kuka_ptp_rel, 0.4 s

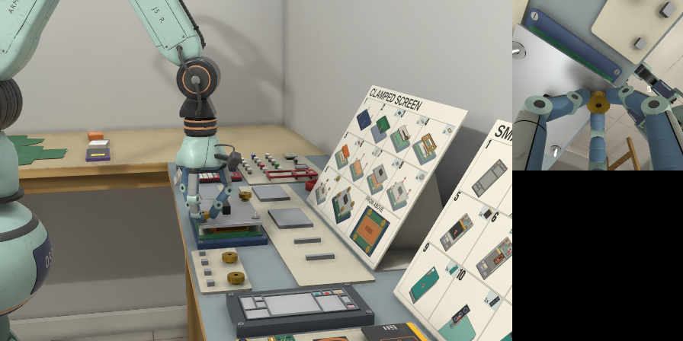R joints 11 17 126 3 30 163, 362 -71 59, 0 0 -100, -100 -7 0, 20, tips 0 -18 146, 17 9 146, -15 9 146. Torso joints 274. Base. Camera 250 -1191 410, 18 95 -24, 98 -19 -1

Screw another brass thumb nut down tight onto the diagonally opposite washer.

PTP_REL {A1 -0.27, A2 0.02, A3 -0.01, A4 -0.93, A5 -0.10, A6 -0.89}
GRIP(5.2)
SET_thumb({thumb_x 0.0, thumb_y -5.5, thumb_z 2.8})
SET_index({index_x 7.3, index_y 4.7, index_z 4.7})
SET_middle({middle_x -8.3, middle_y 2.9, middle_z 5.0})
